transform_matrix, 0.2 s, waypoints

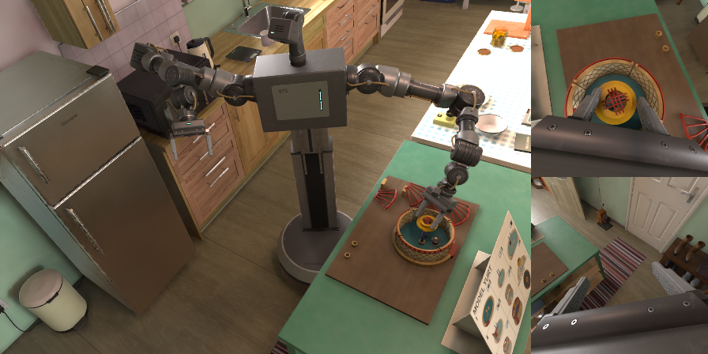R 444 -385 536, 76 14 -64, 35 -91 21, 110. L 459 437 157, 36 -46 -81, -83 -55 -6, 64. Base. Camera 1461 110 1437, -69 -17 -70, -9 98 -15
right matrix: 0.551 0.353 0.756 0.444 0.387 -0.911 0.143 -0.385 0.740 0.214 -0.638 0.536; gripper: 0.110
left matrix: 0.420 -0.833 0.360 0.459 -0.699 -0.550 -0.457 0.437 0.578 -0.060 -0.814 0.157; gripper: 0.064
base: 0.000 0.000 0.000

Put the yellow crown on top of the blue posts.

right matrix: 0.551 0.355 0.755 0.444 0.387 -0.910 0.145 -0.384 0.739 0.213 -0.639 0.536
left matrix: 0.423 -0.833 0.357 0.459 -0.700 -0.550 -0.455 0.437 0.576 -0.057 -0.816 0.154; gripper: 0.054
